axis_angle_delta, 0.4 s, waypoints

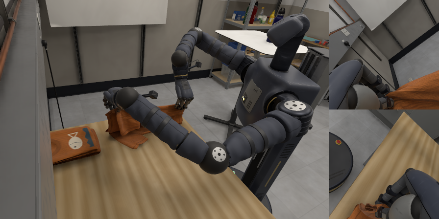R 408 -25 119, 9 -18 -98, -45 87 -20, 0, tips 14 37 125, 21 50 126, 3 50 126, -13 47 122, -28 49 109. L 690 94 161, 17 -33 -93, -42 83 -37, 0, tips 15 -37 125, 21 -52 126, 4 -51 127, -12 -47 122, -28 -49 109. Base. Camera 545 794 637, -5 -83 -55, -99 0 11

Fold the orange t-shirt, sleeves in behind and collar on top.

right position: 0.5 -0.9 0.6; rotation: -0.82 -0.57 -0.01 1.4; thumb: 0.8 4.8 -2.9; index: -0.4 -2.7 -1.5; middle: 0.2 -1.6 -0.9; ring: 0.0 0.1 0.0; little: 0.0 0.1 0.0
left position: 0.6 -1.1 1.0; rotation: -0.86 -0.51 0.03 2.6; gripper: 0.0; thumb: 0.7 -4.9 -2.9; index: -0.4 2.9 -1.5; middle: 0.0 1.6 -0.9; ring: 0.0 0.0 0.0; little: 0.0 0.0 0.0
base: 0.0 0.0 0.1
